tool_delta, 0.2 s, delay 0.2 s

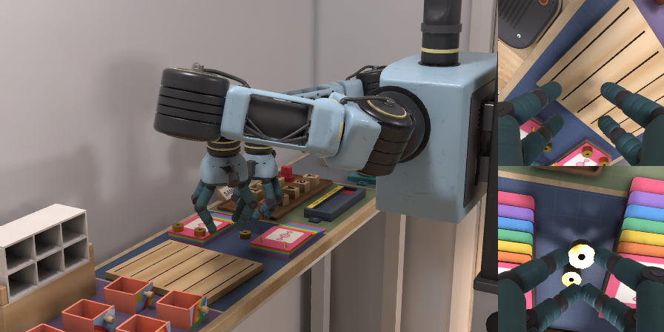R 10 590 1608, -4 100 -8, 93 1 -36, 19, tips 19 -17 131, 19 18 131, -19 6 127, -19 -6 127. L -49 515 1367, -1 100 8, -98 1 -22, 34, tips 19 25 131, 19 -25 131, -19 -25 131, -19 25 131. Base. Camera 1455, 0 29 96, 100 1 0

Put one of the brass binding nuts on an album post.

R410571479499500491485t500512496i500481493m500495498r500505497 L500500500i500500500m500500500r500500500 B500500500
